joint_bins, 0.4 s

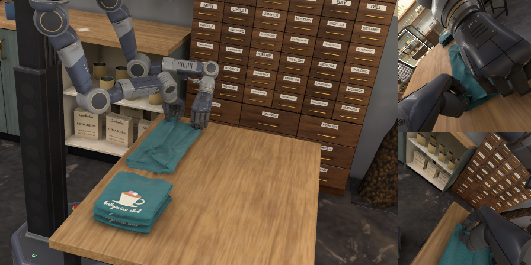R joints -29 28 -27 63 38 -59 -45, 353 203 815, 0 2 -100, -1 100 2, 2, tips 16 42 121, 21 59 125, 4 60 124, -13 57 122, -27 58 109. L joints 18 27 -6 62 40 -96 -100, 474 198 817, 0 -2 -100, -2 100 -2, 0, tips 16 -45 121, 21 -60 124, 4 -59 124, -13 -57 122, -28 -59 109. Torso joints 663. Base. Camera 884 -1492 1642, -20 87 -44, 96 27 9

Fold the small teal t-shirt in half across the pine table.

129 128 128 133 128 124 128 0 128 130 128 129 127 128 128 127 128 128 127 128 128 127 128 128 128 127 133 128 124 130 0 128 128 128 128 128 128 128 129 128 128 129 128 128 129 128 128 128 128 128
